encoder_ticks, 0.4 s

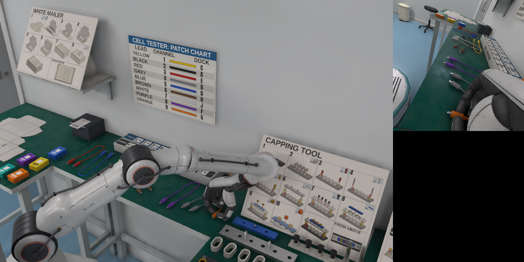R joints 54 56 53 -14 123 -155, 477 -423 -4, -21 12 -97, 49 87 0, 0, tips 25 52 153, 26 80 155, 9 62 100, -14 57 89, -30 56 80. Torso joints 380. Base. Camera -620 -691 983, 83 26 -49, 29 -96 -1
2661,2681,2648,1887,3445,285,0,25,52,153,26,80,155,9,62,100,-14,57,89,-30,56,80,380,0,0,2048

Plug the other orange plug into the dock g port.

2661,2678,2644,1882,3453,283,0,25,54,152,26,78,155,9,62,93,-14,58,82,-30,58,75,380,0,0,2048
